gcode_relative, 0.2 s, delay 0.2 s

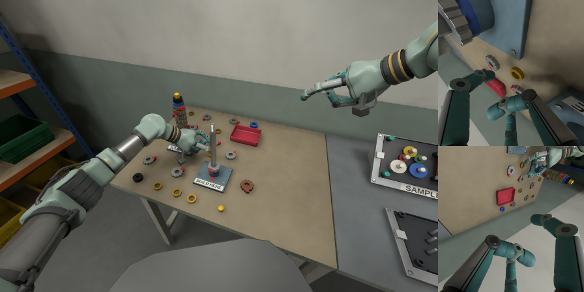R 503 -352 312, 61 35 -71, 62 35 70, 65, tips 0 28 102, 41 23 147, -40 23 147. L 641 -49 38, 13 -73 -67, -12 66 -74, 55, tips 0 -28 102, 34 -20 147, -34 -20 147. Base. Head -9 43. Camera 108 -16 553, 72 -11 -68, -15 -99 0

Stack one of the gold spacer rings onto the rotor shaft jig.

T1 G91 G1 X0.0 Y0.0 Z0.0 A0.0 B0.0 C0.0 S65.0
T2 G91 G1 X0.0 Y0.0 Z0.0 A0.0 B0.0 C0.0 S55.3
